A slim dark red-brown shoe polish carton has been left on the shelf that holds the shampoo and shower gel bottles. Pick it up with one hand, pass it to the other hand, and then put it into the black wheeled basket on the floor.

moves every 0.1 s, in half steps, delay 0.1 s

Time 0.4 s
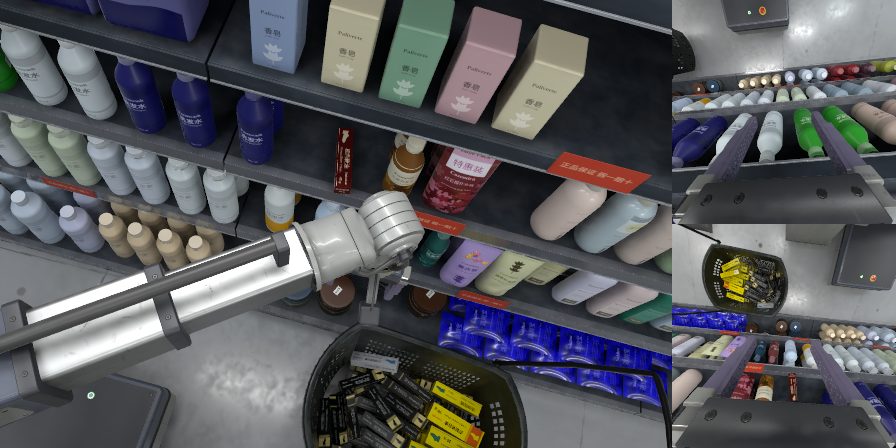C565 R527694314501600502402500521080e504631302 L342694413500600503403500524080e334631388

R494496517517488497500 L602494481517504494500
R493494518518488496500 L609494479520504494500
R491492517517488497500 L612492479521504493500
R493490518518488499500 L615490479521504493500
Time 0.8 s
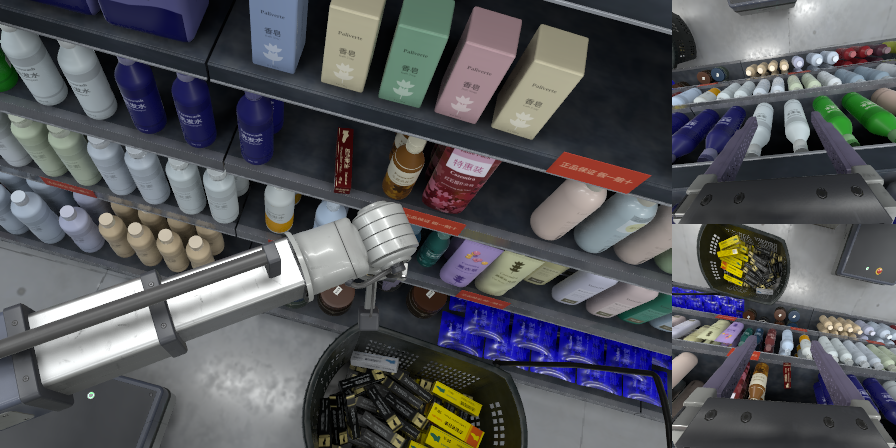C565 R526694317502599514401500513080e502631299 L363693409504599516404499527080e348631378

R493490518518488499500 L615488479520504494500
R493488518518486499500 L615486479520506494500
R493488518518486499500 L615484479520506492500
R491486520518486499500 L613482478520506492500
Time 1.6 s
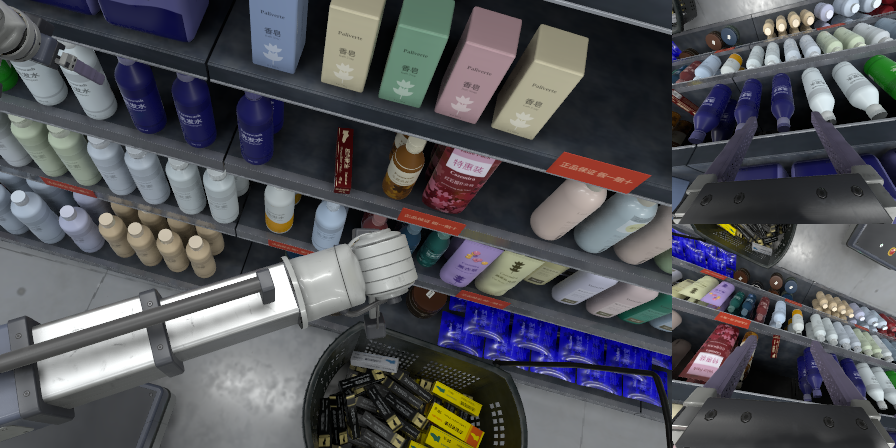C565 R523689325497592539400500494080e501631292 L412687400515589543406500533080e385631355

R490480518518488502500 L613476478520506492500
R490478518518488502500 L612474479520504492500
R490478518518488502500 L612472479520504492500
R489476517517486503500 L612472479520506492500
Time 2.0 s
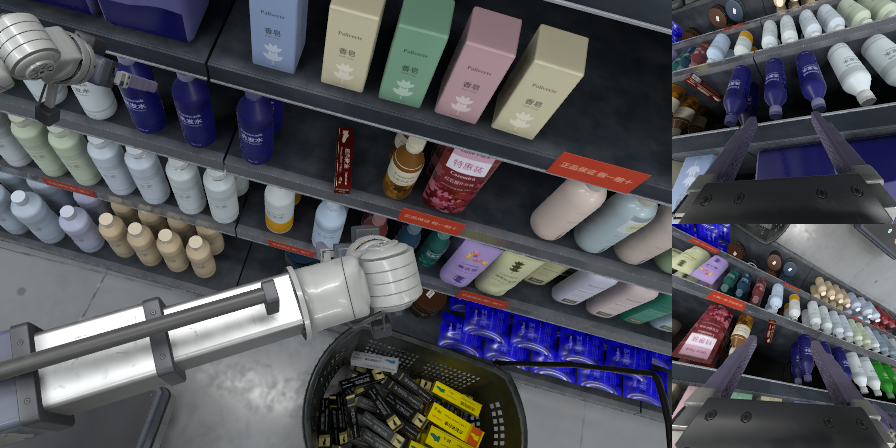C565 R522686329493586550401500485080e503631289 L436682395521581554407500536080e403631346

R489476517518486504500 L610470478518506493500
R490474518518486504500 L612468479520506492500
R489476517517488503500 L610468481520504492500
R490476516514490503500 L612466479518504490500
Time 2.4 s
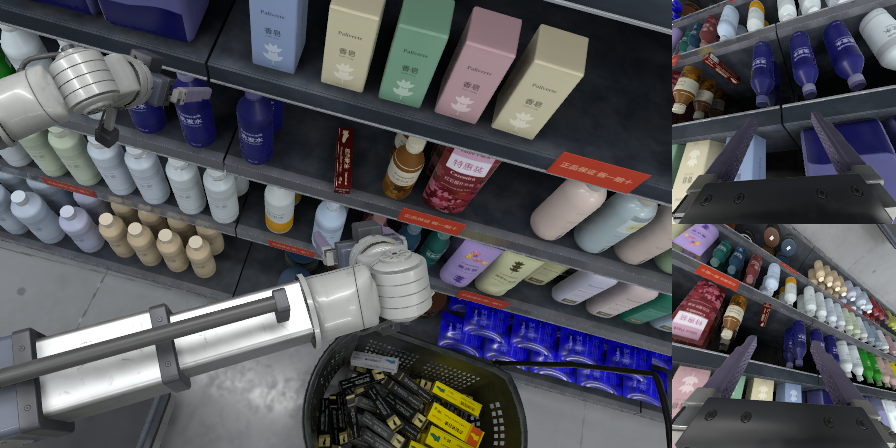C565 R521682332486580558403500477080e505631288 L456677391526573563408500539080e416631340

R491480511513492504500 L610464478518506490500
R494482508510494504500 L610464478518506490500
R494488506507496501500 L609462479520506492500
L610462478520504492500
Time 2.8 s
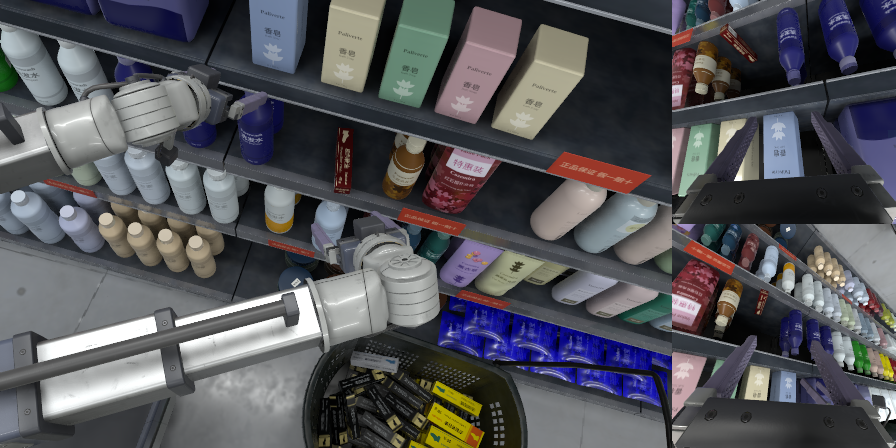C565 R520679334481575564404500472080e507631287 L479671387533563570409500542080e433631333

L610460478518504490500
L610460478518506490500
L601460479518506490500
L591464481517504492500
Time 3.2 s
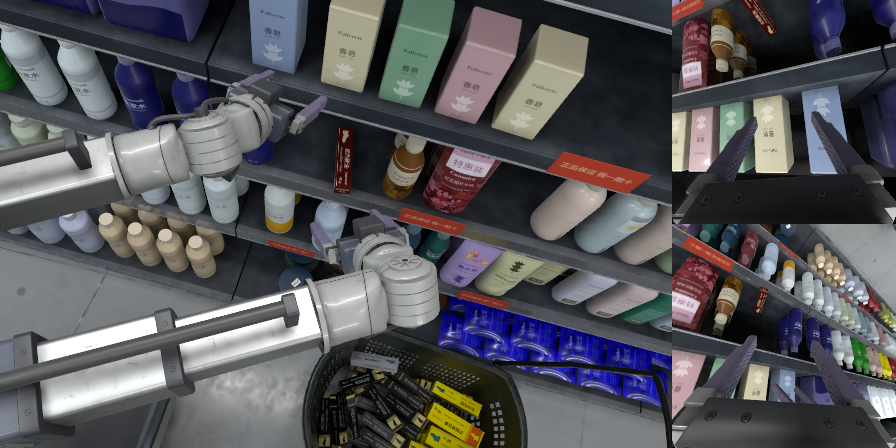C565 R519678334481574564404500471080e507631287 L502664382539551577411500545080e452631326

L574468486513504493500
L557476489509504494500
R499496501 L533482493507502496500
hold
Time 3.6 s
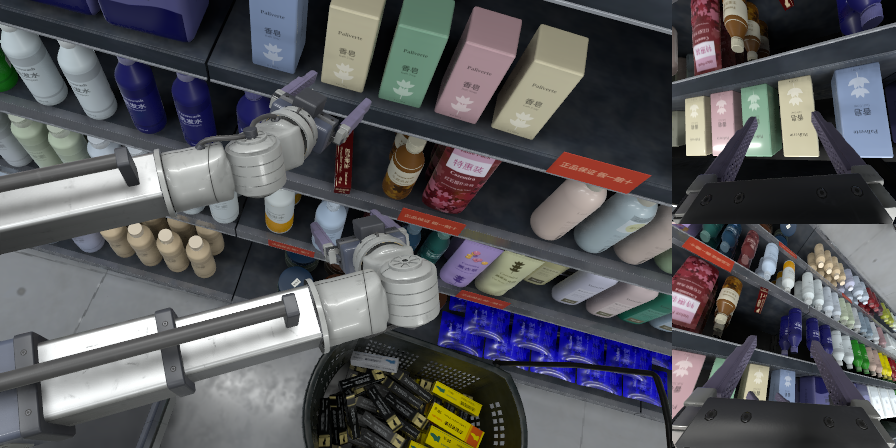C565 R519678334481574564404500471080e507631287 L516659379542543580412500547080e464631322

hold
hold
hold
hold
hold
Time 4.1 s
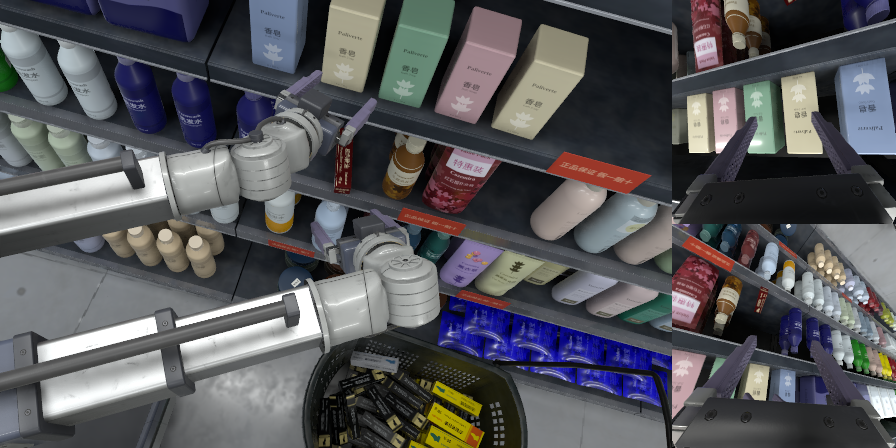C565 R519678334481574564404500471080e507631287 L517658378543542580412500547080e466631321

R496496501
L496496501
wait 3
R497498500 L499498501
R497500500 L497502500
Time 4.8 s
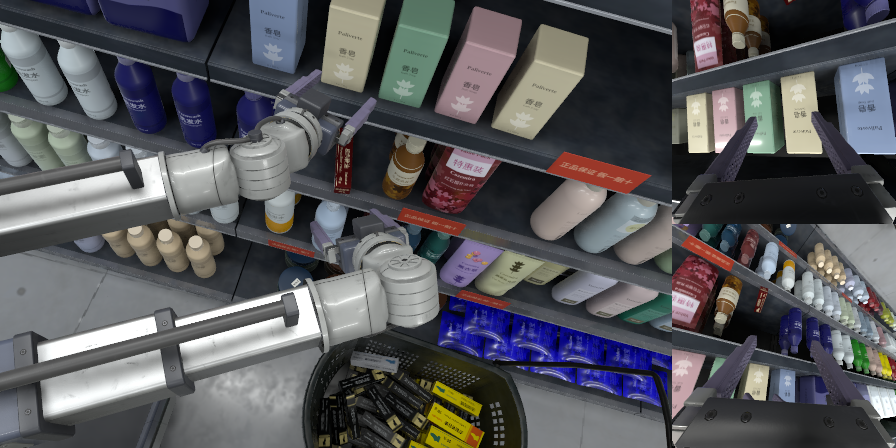C565 R519678334481574564404500471080e507631287 L517658379543542580412500547080e466631321

R497506500e503510500 L497508500e501510501
R497514500e503518500 L497514500e501518499
R497522500e503524500 L499522501e503524500
R497528500e503532500 L499528501e503532500
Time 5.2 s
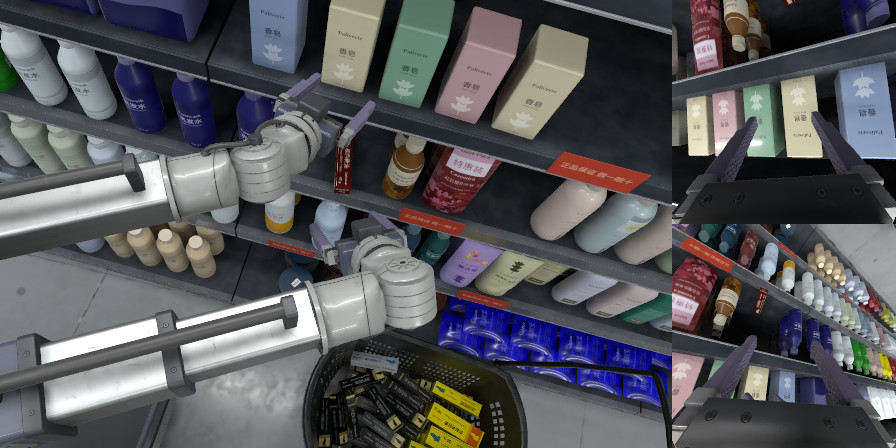C565 R519681334481574564404500471080e507633287 L517661379543542580412500547080e466633321

R499534501e503538500 L497536500e501538501
R499542501e504542501 L497542500e501542501
R497548500e503548503 L497548500e501548501
R497554500e501548504 L497554500e503548503
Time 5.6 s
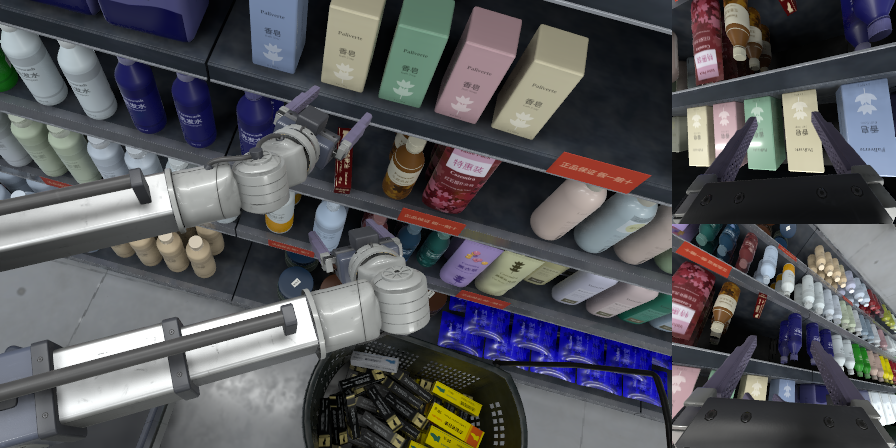C565 R519689334481574564404500471080e507641287 L517669379543542580412500547080e466641321

R497556500e500548506 L497556500e503548503
R499552501e501548504 L499554501e503548503
R499552501e503548503 L499552501e503548503
R497552500e501548501 L497552500e501548501
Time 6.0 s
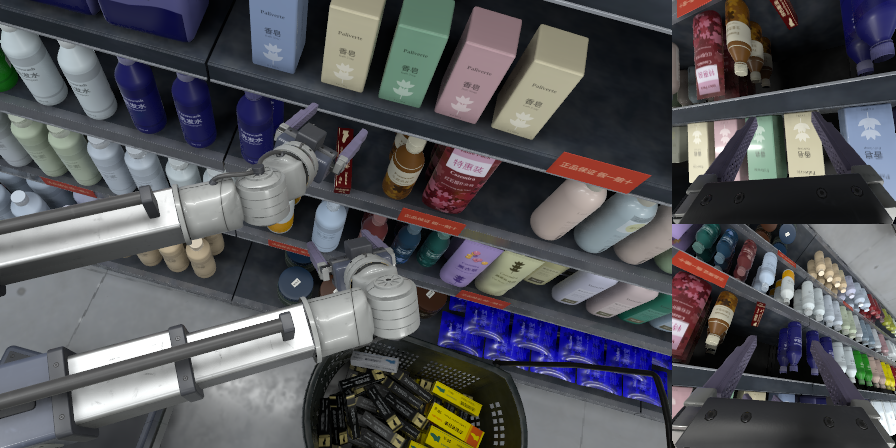C565 R519699334481575563404500471080e506651287 L517680379542544579412500547080e466651321

R497550500e503548500 L496550501e500548500
R497552500e501546501 L496550501e501546501
R500552500e504548501 L497550500e503548500
R499552501e503548503 L499552499e503548500
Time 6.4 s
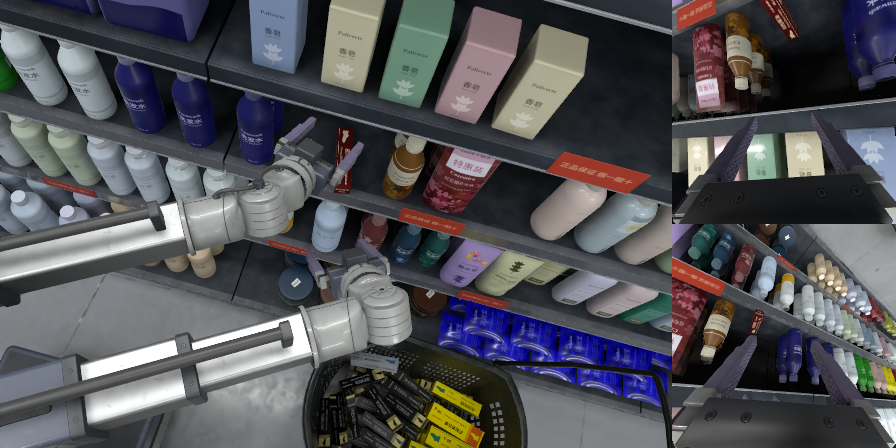C565 R519710334481575563404500471080e506661288 L517690379542544579412500547080e466661322

R497552500e503548500 L500550500e503548500
R497552500e501548501 L499550501e503548500
R499552499e501546501 L497550500e501546501
R500550500e503548500 L497550500e500548500
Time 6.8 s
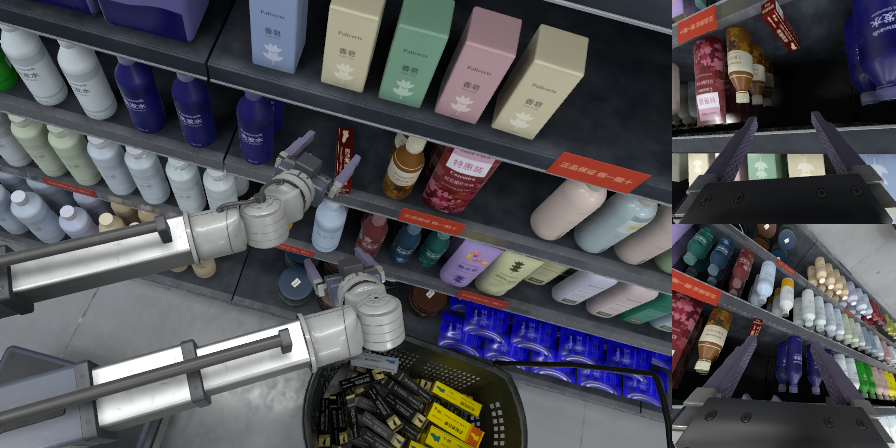C565 R519720334481576563404500471080e506671288 L517700379542544579412500547080e466671321

R497550500e503548500 L497550500e501548501
R497552500e501548501 L497550500e503548500
R497552500e501548501 L497552500e501548501
R499552501e503548503 L499552501e503548500
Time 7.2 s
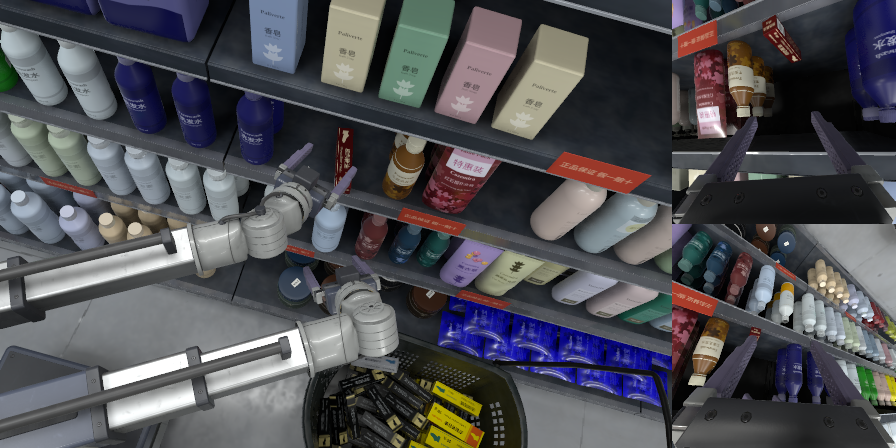C565 R519730334481576563404500471080e506681288 L517710379542544579412500547080e466681321

R499550501e503548500 L499548501e503548500
R499550501e503546500 L499548501e503546500
R499550499e503548500 L497550500e501548499
R497550500e503548500 L497550500e503548500
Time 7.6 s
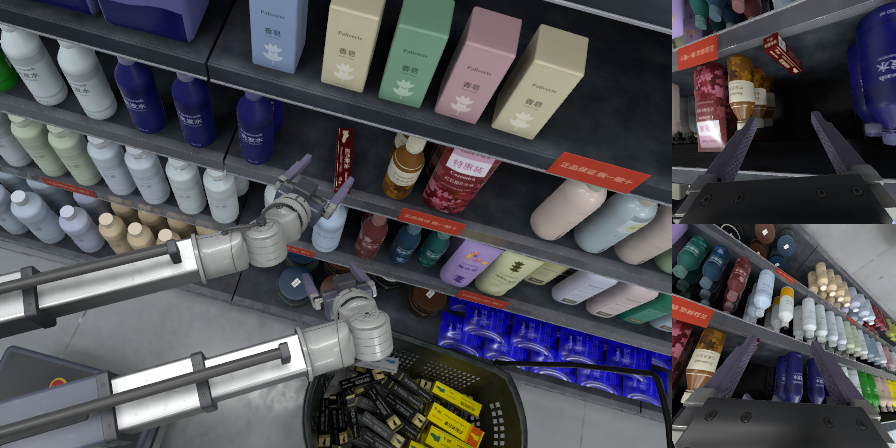C565 R519740334481575563404500471080e506691288 L517720379542544579412500547080e466691322

R497552500e501548501 L497552500e503548500
R499552501e501546501 L497550500e503546500
R500550500e503548500 L499548501e503548500
R499550499e503548500 L499550501e503548500
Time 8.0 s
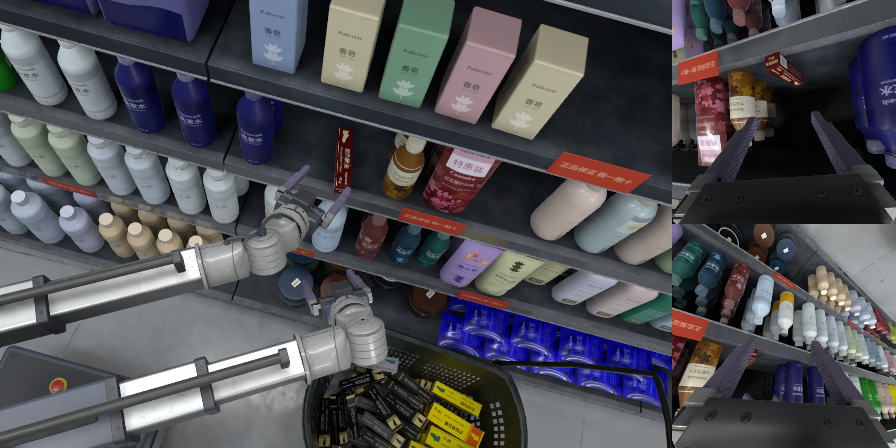C565 R519750334481575563404500471080e506701288 L517730379542544579412500547080e466701322

R497552500e501548501 L500550500e503548500
R497550500e501548501 L497550500e503548500
R499550501e501548501 L497550500e501548499
R500550500e503548500 L497550500e501548501
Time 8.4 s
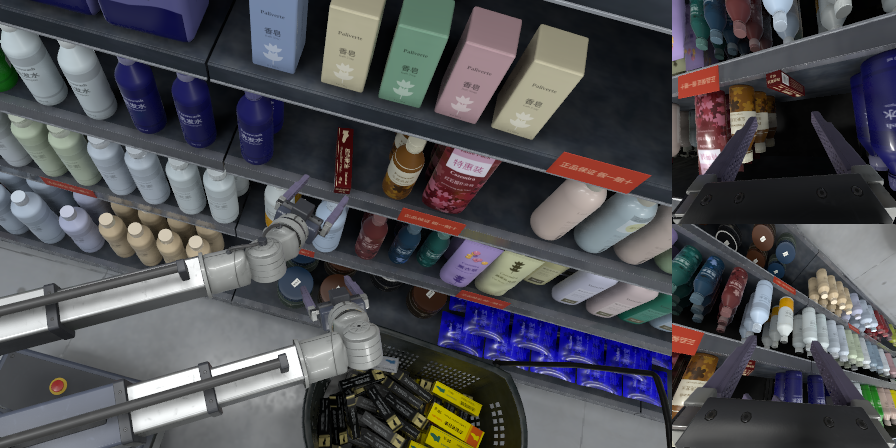C565 R519759334481575563404500471080e506711288 L517740379542544579412500547080e466711322

R499552501e501548501 L499550501e503548500
R497552500e501548501 L499550501e503548500
R497548500e501546499 L497548500e503546500
R499544499e503548497 L499544499e500548497
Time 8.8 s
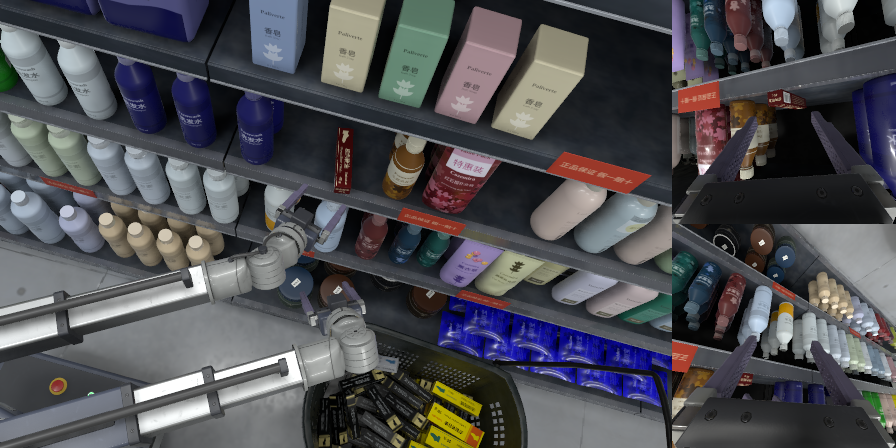C565 R519771334481575563404500471080e506723287 L517751379542544579412500547080e466723322

R500536500e504546496 L499536499e500546497
R499528501e503534497 L500526500e501534499
R497518500e503522500 L499518501e501522499
R497510500e501512501 L497510500e503512500
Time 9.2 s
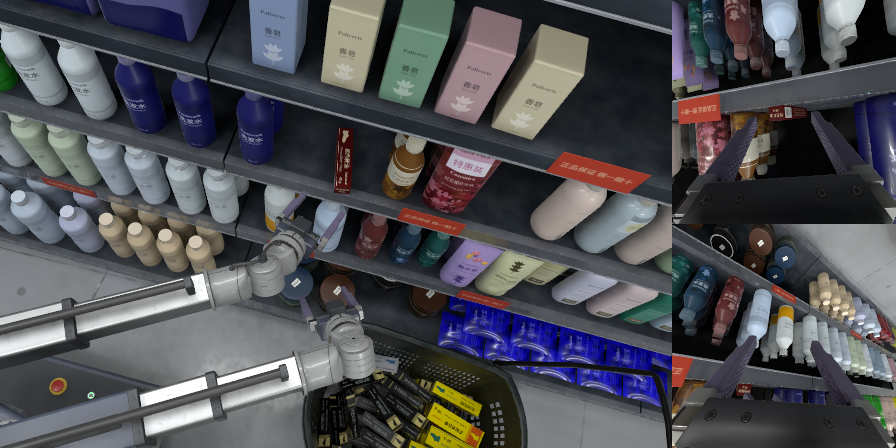C565 R519777334481574564404500471080e507730287 L517757379543542580412500547080e466730321

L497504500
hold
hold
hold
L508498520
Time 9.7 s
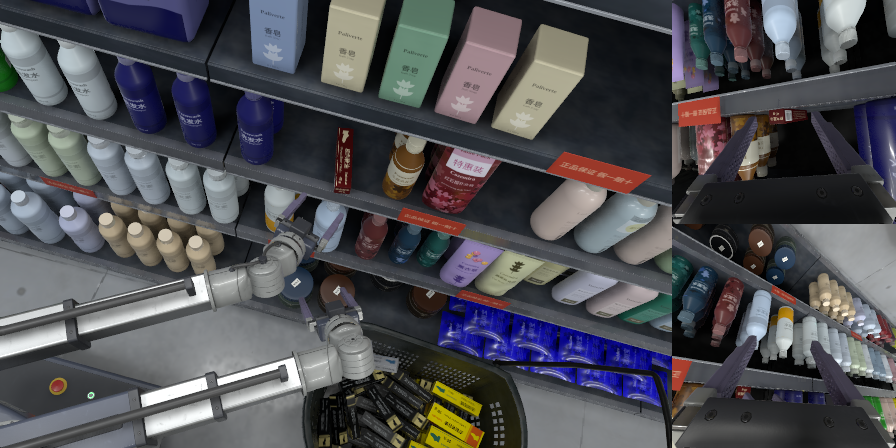C565 R519778334481574564404500471080e507731287 L517758379543542580412500547080e466731321

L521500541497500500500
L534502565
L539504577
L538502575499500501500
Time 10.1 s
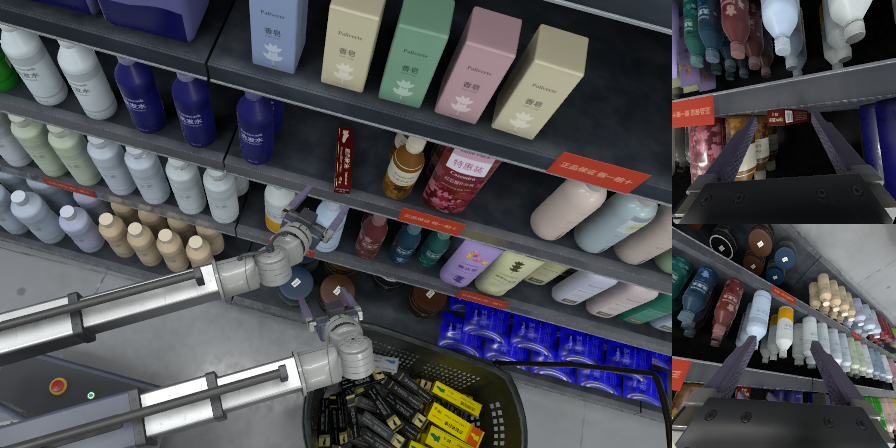C565 R519778334481574564404500471080e507731287 L522759388543543580412500547080e473731332

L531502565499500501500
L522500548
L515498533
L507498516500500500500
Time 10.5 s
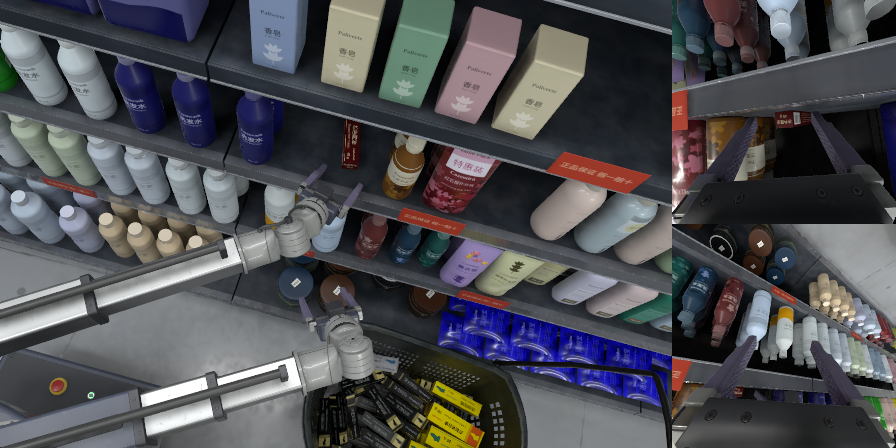C565 R519778334481574564404500471080e507731287 L528760400542545579412500547080e479731341

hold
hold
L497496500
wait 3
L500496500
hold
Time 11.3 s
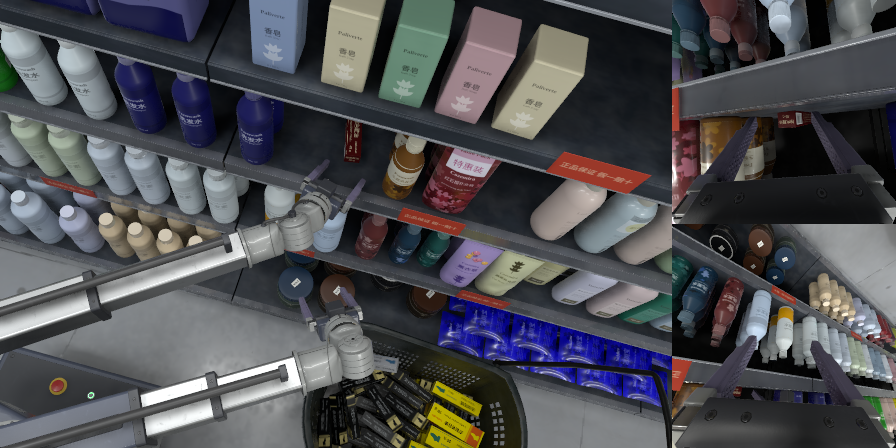C565 R519778334481574564404500471080e507731287 L529760401542545579412500547080e479731342

hold
hold
L487498479
R499496504 L475498457
R498488518504506501500 L458496435
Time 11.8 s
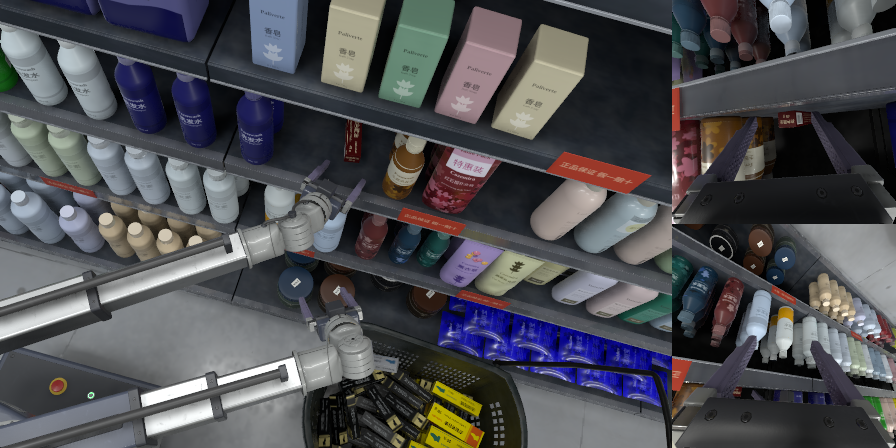C565 R519778334481574564404500471080e507731287 L528760398542545579412500547080e477731338

R501480538511512503500 L442496428
R504470561516518504500 L418496440
R505464576521524504500 L397496467
R508458588523528503500 L384498494500502500500
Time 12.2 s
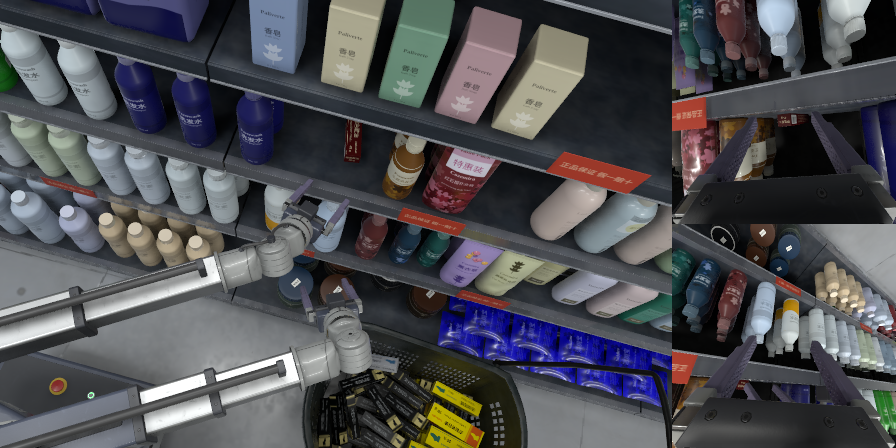C565 R520775341484570570402500478080e505731290 L517760387542545579412500547080e467731329

R509454592525530503500 L383498506
R508452593527528502500 L385498512499502499500
R509450595525528500500 L384498514500502500500
R509452598524526499500 L383498515500502500500
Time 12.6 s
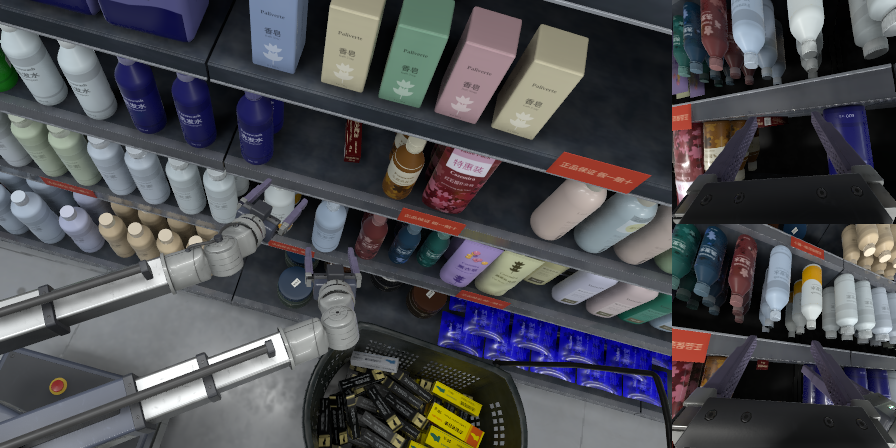C565 R522767359498557582400500498080e500731298 L494760387543545578412500548080e444731328

R511458599520522497500 L385498515500502500500
R512472603513514499500 L394498512500502500500
R512484603507506499500 L407498511500502500500
R512492603 L429498508
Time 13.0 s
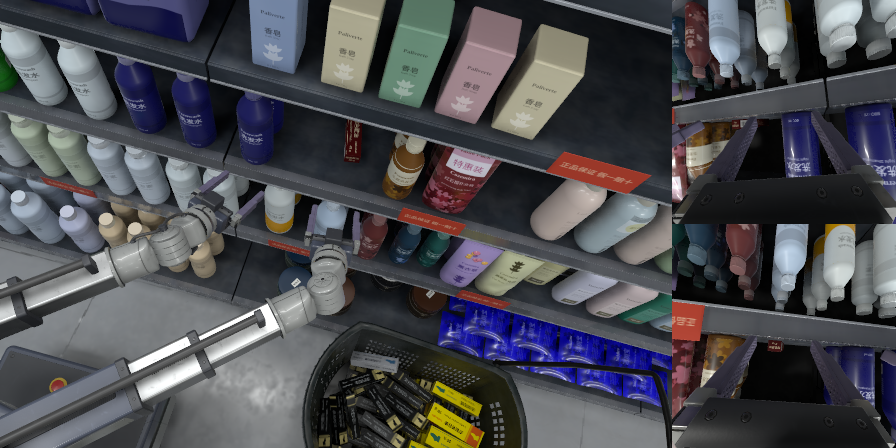C565 R525760382511545588401500513080e496731317 L469760390545545577413500550080e417731330

R511496605 L445498507
R512498603 L470498504
R511496602
R508496588
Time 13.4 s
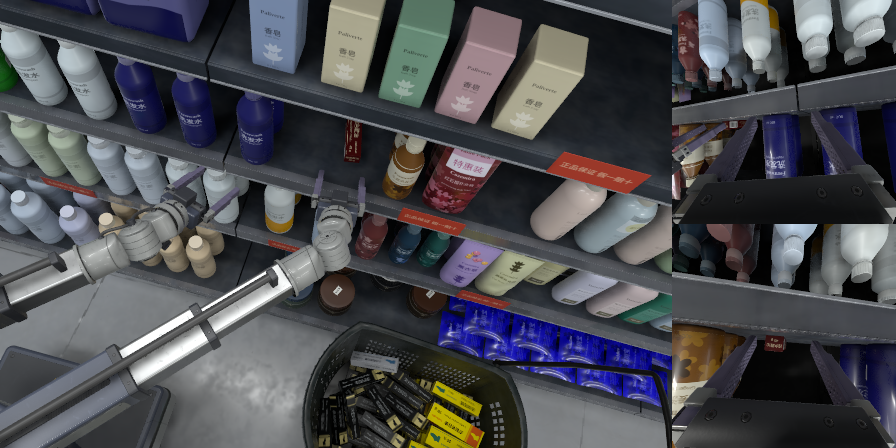C565 R527760401512545589401500513080e500731331 L460760391545545577414500551080e410731331

R505496574
R504496552
R501496538
R491496520
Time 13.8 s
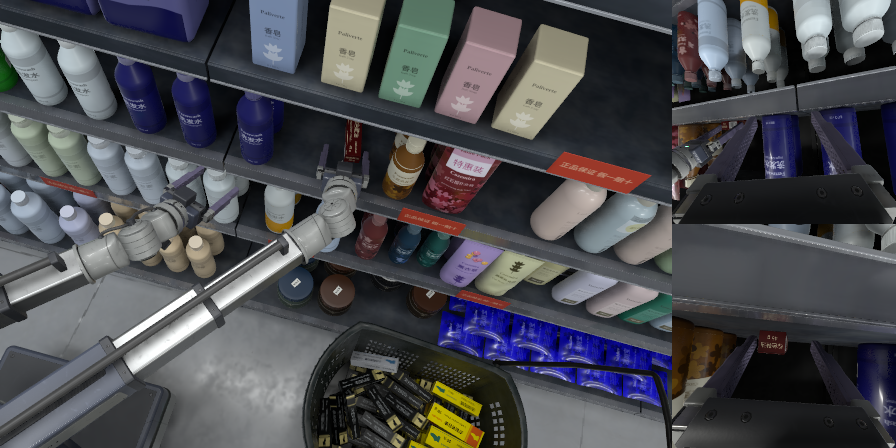C565 R529760416512545589401500513080e502731345 L460760391545545577414500550080e410731331

R480496508
R466496503
R458498503 L497498500
R452498503
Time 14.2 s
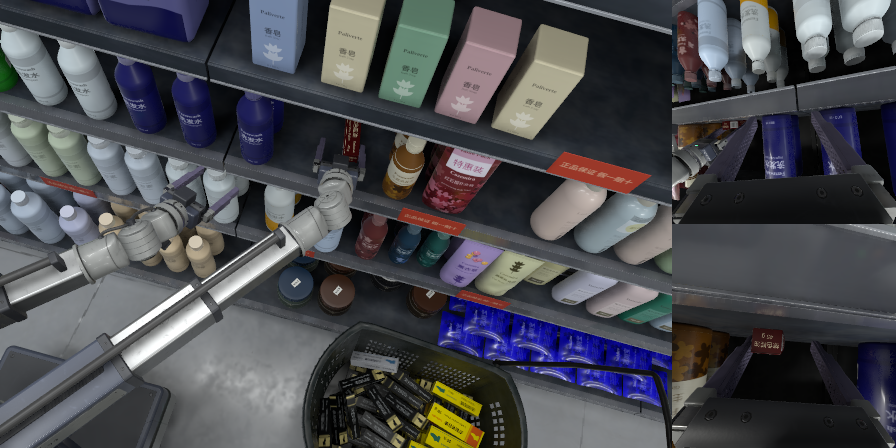C565 R526760419512545589401500513080e500731347 L460760391545545577414500550080e410731331

R453498504
R456496504
R460496505
R466498503
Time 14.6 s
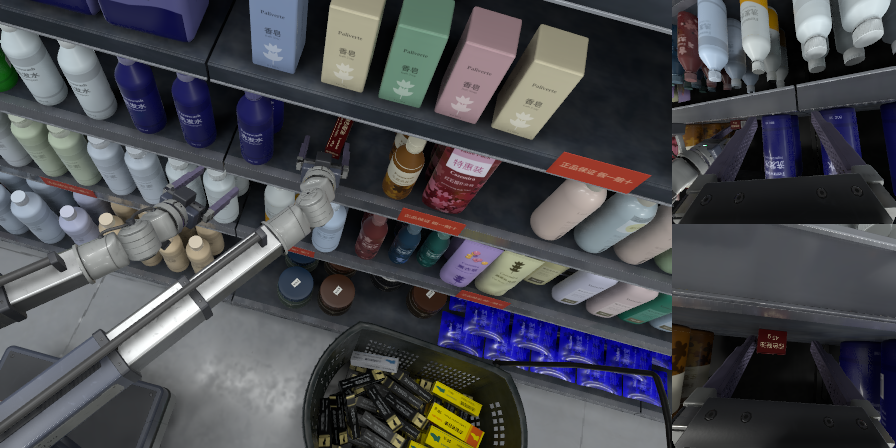C565 R517760420512545589401500513080e491731348 L460760391545545577414500550080e410731331

R475498497
R486498477500500500500
R496498453
R496496425
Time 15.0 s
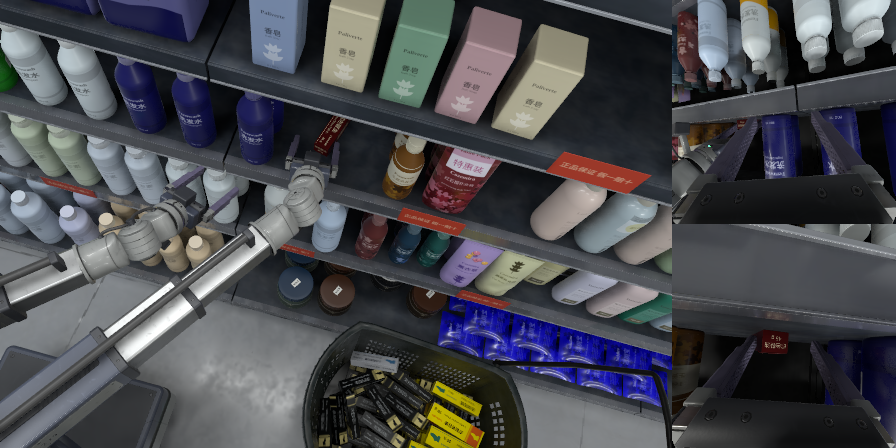C565 R512760419512545589401500513080e487731346 L460760391545545577414500550080e410731331

R491496405
R485496391
R484498384 L501498499
R485500383 L517498497
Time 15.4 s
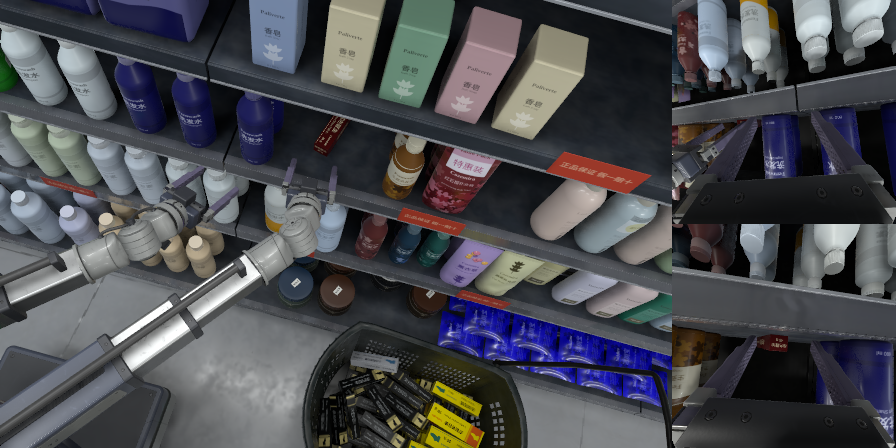C565 R511760401512545589401500513080e484731330 L460760391545545577414500550080e410731331

R488506385496496501500 L538498496
R495520395489484500500 L561498496
R502534405480474500500 L578498496
R509542418476470501500 L591498495
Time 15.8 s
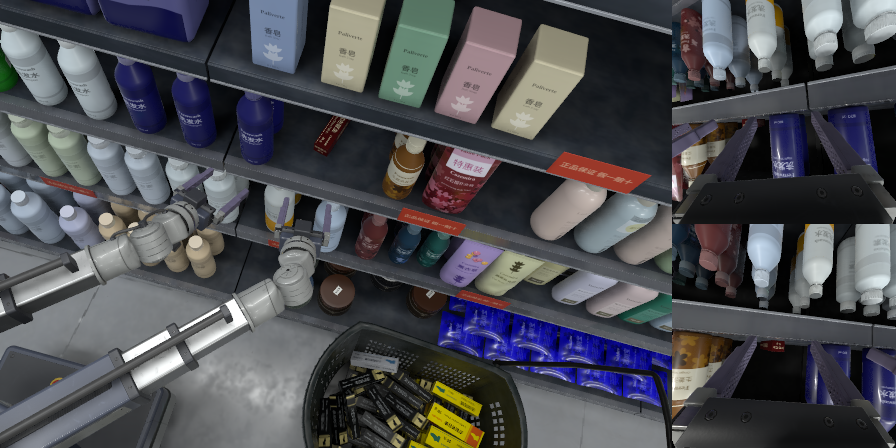C565 R509761378508548588400500509080e482731310 L467760391545545577414500550080e417731330

R512546424475468500500 L595498496
R513544428475468497500 L596498503
R513542428473468496500 L595498513
R513536434476470496500 L590498529
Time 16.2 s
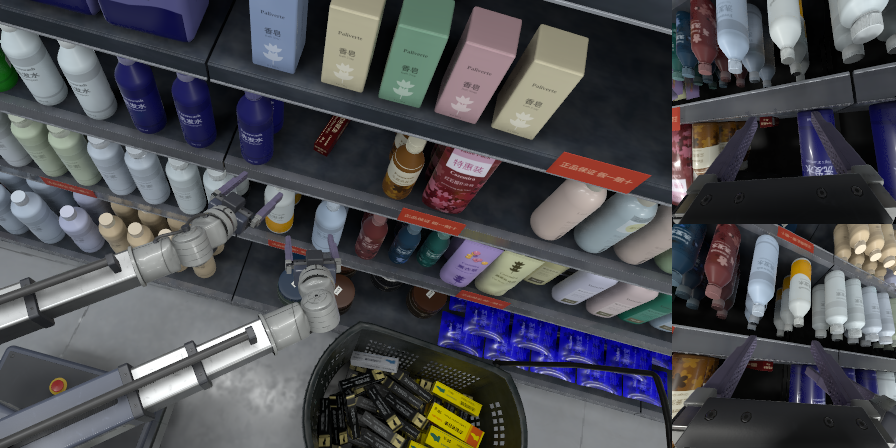C565 R511771360489563577401500485080e497731301 L489760390545545577414500550080e440731332

R512530443479474496500 L583496541
R507522456484480496500 L572496558
R504516467489486497500 L565496571
R502508482493492499500 L556498579
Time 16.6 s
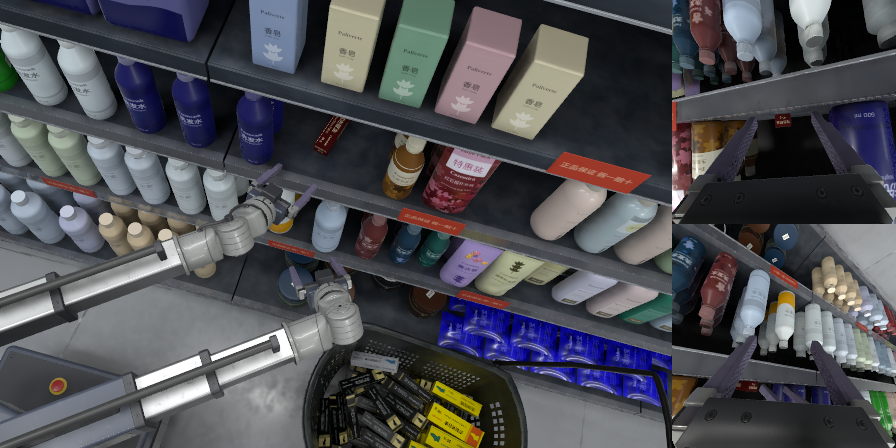C565 R513777350479572566405500470080e503731299 L504760398545545577414500550080e453731339

L549498581
L539496574
L532496561
L522496545
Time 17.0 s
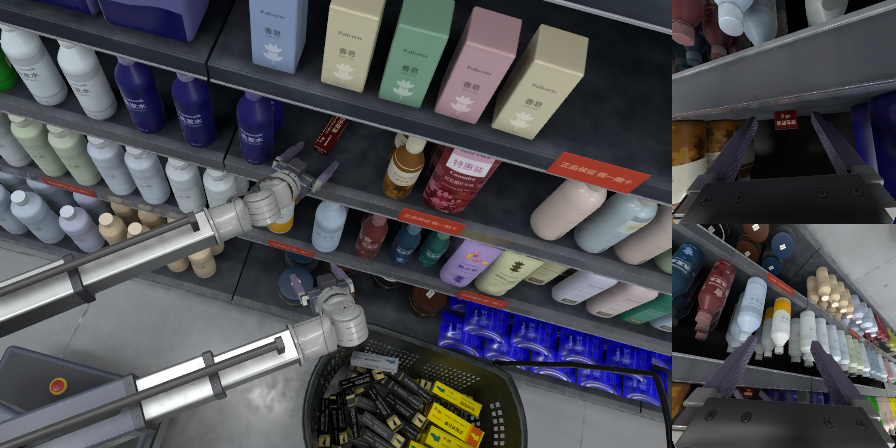C565 R514778347477574563406500467080e504731299 L516760415545545577414500550080e466731356

L515496530
R499496499 L507496516
hold
hold
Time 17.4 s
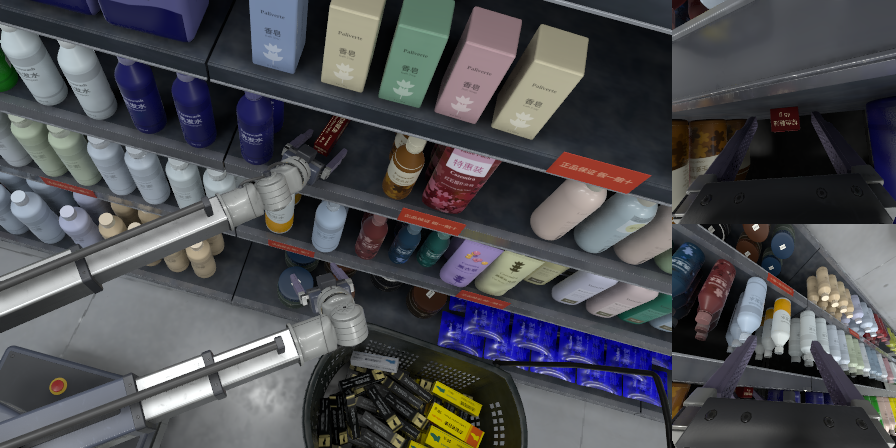C565 R514778348477574563406500467080e504731299 L519760420545545577414500550080e468731360

hold
L499496499500500500460
L499496499500500500460
L499496499500500500460
hold
L499496501500500500461
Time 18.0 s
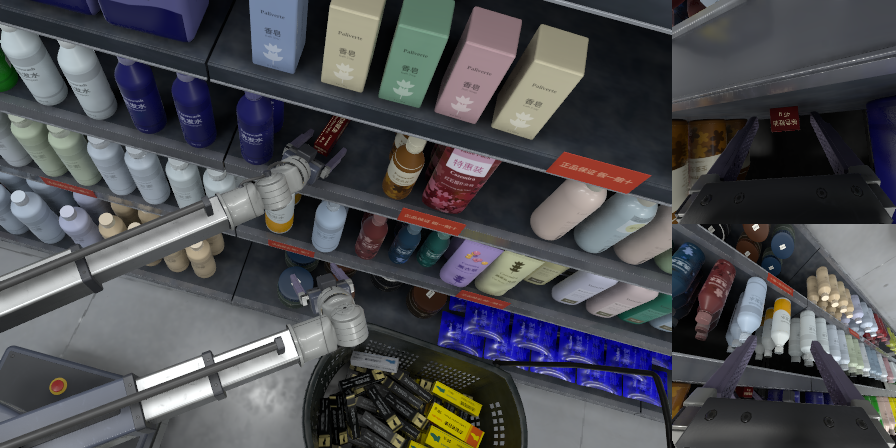C565 R514778347477574563406500467080e504731298 L519760420545545577414500550068e468731360

hold
hold
hold
hold
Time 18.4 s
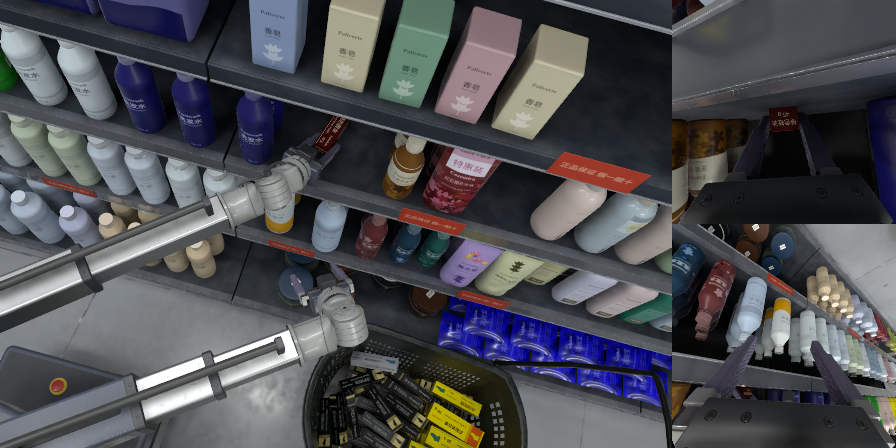C565 R514778347477574563406500467080e504731298 L519760421545545577414500550037e468731360

hold
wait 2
L496482496507500496497
L492470486511502492500
L478466460511514492500
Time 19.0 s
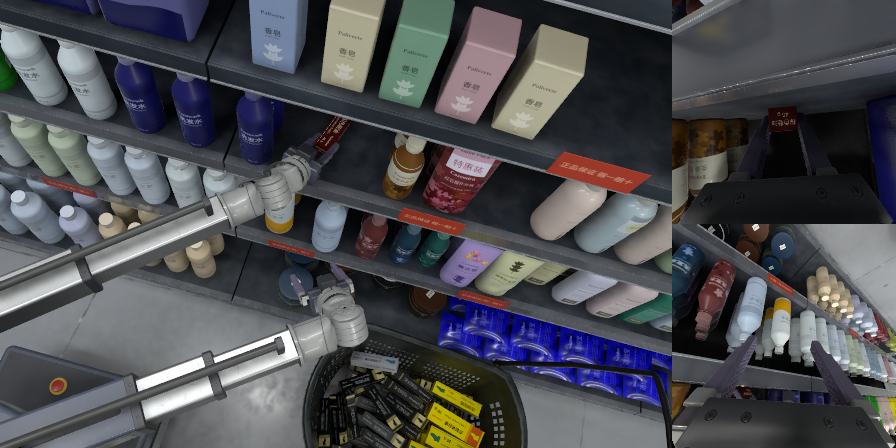C565 R514778347477574563406499467080e504731298 L519759421545543578414500550036e468731360

L464472435510524493500
L448482413507534496497
L445490402501538499500
L443496399500542500497
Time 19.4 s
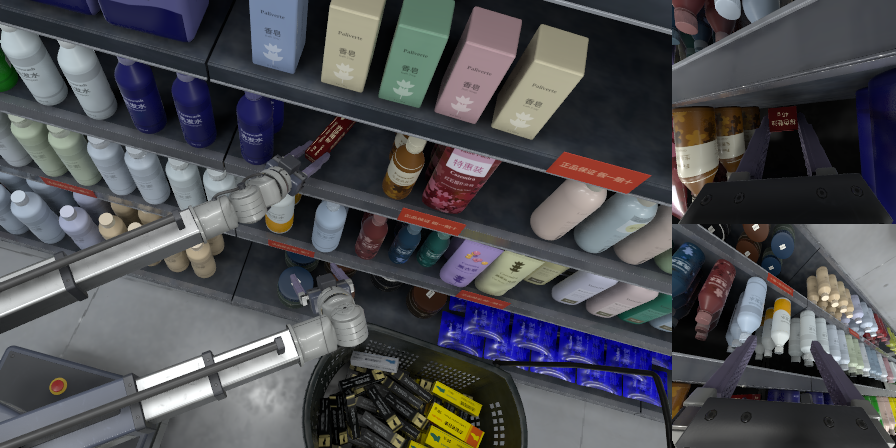C565 R514778347477574563406500467080e504731298 L512754409558536573422500562035e454731351

R497498500500498500500 L443498396500542500500
R490498499500494500500 L441500404499542501500
R482498496500490500500 L440502405499542501500
R472496491501486499500 L437506413497542503500
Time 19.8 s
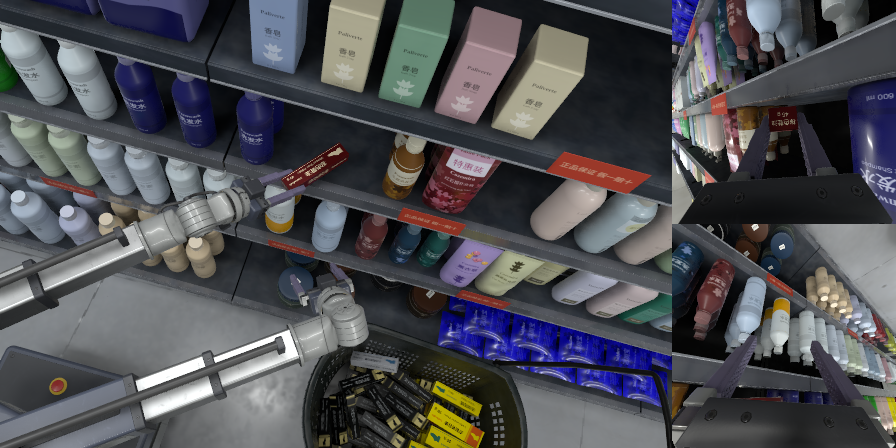C565 R513778347476574563406499465080e505731299 L501754388576536553443500582035e431731343

R466496489501480499500 L437508419497542506500
R462498487500478500500 L434512428497542506500
R459498487500476500500 L432514432497542508500
R458498486500476500500 L431516442497542508500
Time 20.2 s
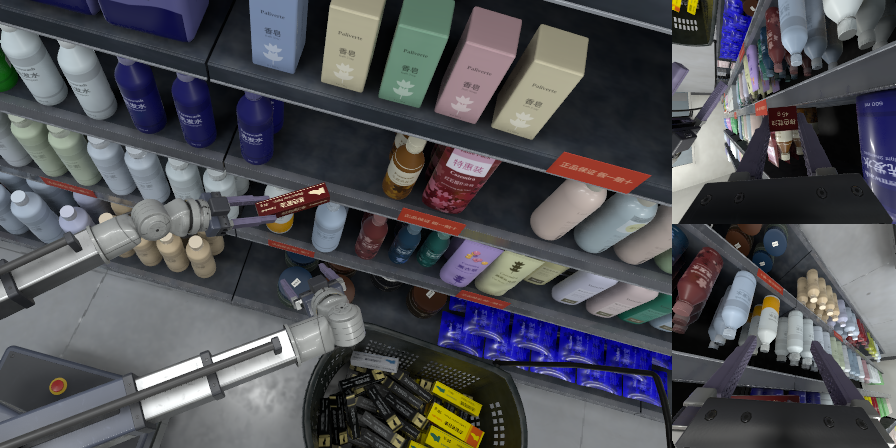C565 R507778345469574560411500454080e503731298 L488756372587540529468500595035e412731340

R458496486500476500500 L431518450499542510500
R458498486500476500500 L428522459499542513500
R458498486500476500500 L427524466500540514500
R458498486500476500500 L425528473500540514500
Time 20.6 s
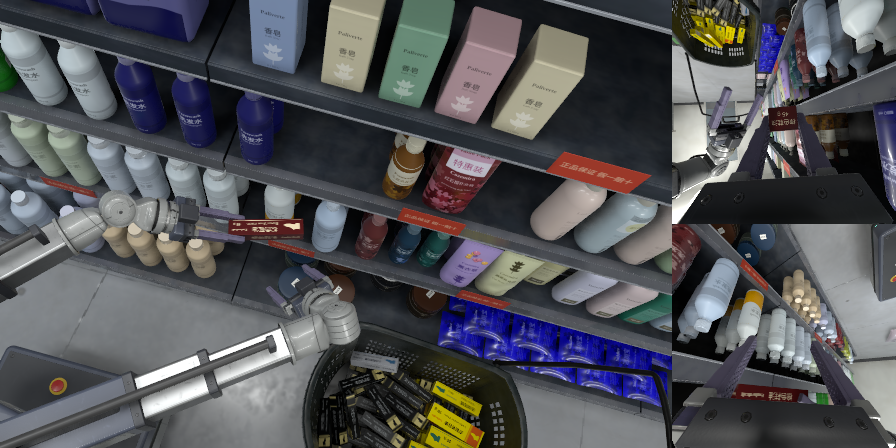C565 R499778342460574554420500440080e501731299 L474760362589546504496500600035e398731344

R458496486500476500500 L425528478501538516500
R458496486500474500500 L422528481503540517500
R458496486500476500500 L422526484503538517500
R455498486499476501500 L427526485503536514500
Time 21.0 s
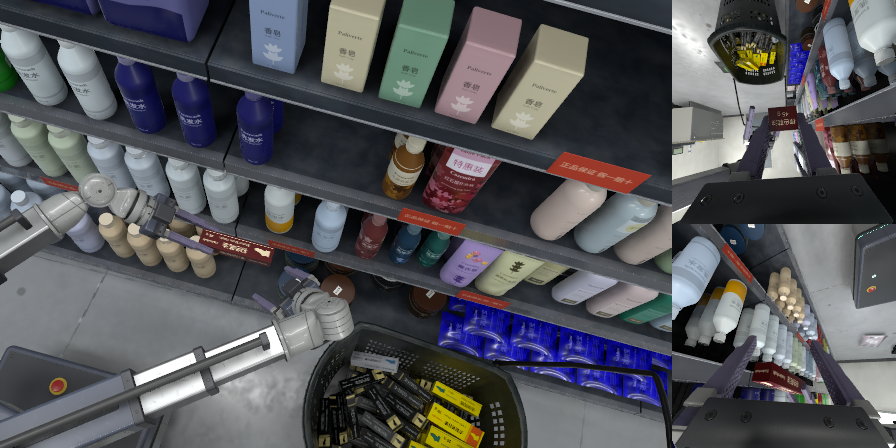C565 R490778340451574546432500427080e498731300 L459766357581555481523499597035e390731351

R452498488499476501500 L436522487504530513500
R448496493500476500500 L451518490504524510500
R441496497501478501500 L462512493503518509500
R438496505501484501500 L479506498501510504500
